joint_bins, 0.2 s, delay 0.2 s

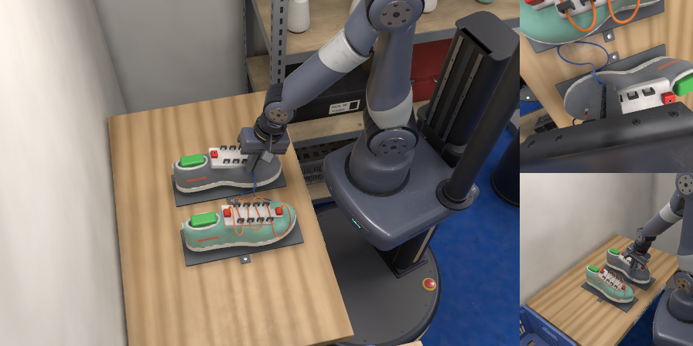R joints 29 15 127 10 22 -112, 342 -139 110, 28 -8 -96, 92 -26 29, 4. Torso joints 540. Base. Camera 706 562 1239, -27 -49 -83, -88 48 0

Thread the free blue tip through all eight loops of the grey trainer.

115 126 129 118 128 149 0 128 128 128 128
